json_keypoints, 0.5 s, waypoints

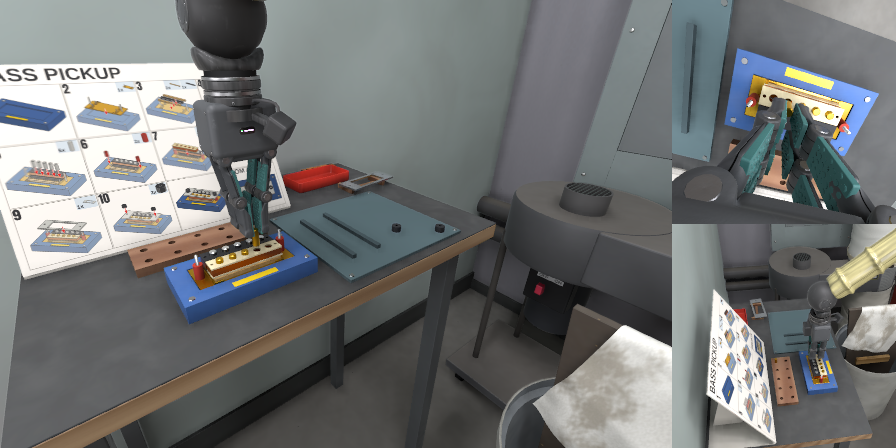R 800 -323 81, 0 -1 -100, 25 97 -1, 8. Camera 455 -71 274, 55 -71 -44, -79 -62 1
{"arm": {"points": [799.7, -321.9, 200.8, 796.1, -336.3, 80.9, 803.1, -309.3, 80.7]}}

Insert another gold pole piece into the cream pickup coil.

{"arm": {"points": [800.1, -321.9, 192.1, 797.4, -332.4, 72.2, 802.5, -313.1, 72.1]}}
